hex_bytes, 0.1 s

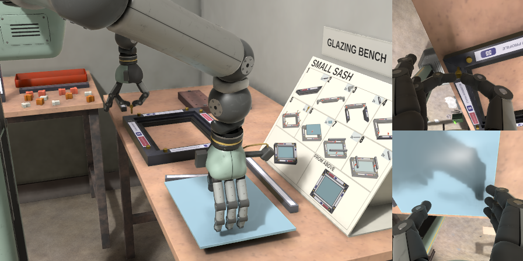R 45 471 830, -5 98 19, 25 20 -95, 99, tips 0 -59 145, 23 58 147, 0 58 147, -23 58 147. L -227 477 1507, 0 100 0, 100 0 -6, 6, tips 0 14 129, 23 -78 145, 0 -10 131, -23 -79 145. Base. Camera 548, 0 35 94, 100 1 0

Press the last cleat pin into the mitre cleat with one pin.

8008088028008008003588008008008008008008008008008008008007F98037FD803808800FFF80080080080080080080080080080080080081572E837
